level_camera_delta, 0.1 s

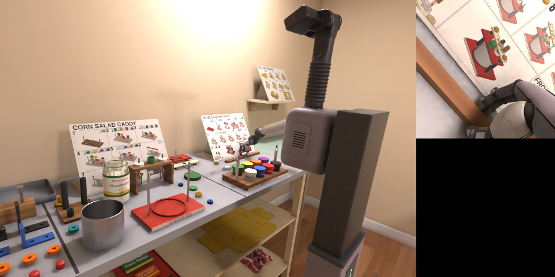R 264 454 1487, 0 100 0, -70 0 71, 21, tips 13 21 104, 20 54 106, 5 54 105, -8 34 55. Base. Camera 1317, 1 23 97, 100 -6 0

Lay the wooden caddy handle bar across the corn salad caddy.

R500500500500500500483t503529489i498486495m499489495r500500498 B500500500
